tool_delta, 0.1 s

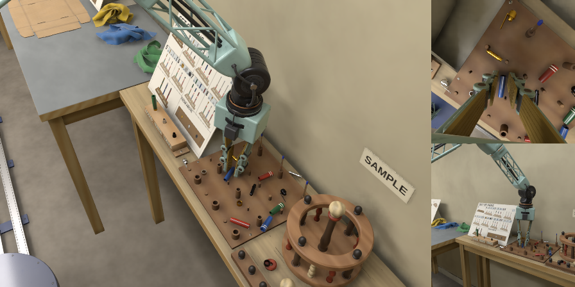R 49 844 747, -7 100 4, 86 9 -51, 23. Camera 869, 0 71 71, 100 0 0

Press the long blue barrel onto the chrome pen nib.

R500500500500500500500
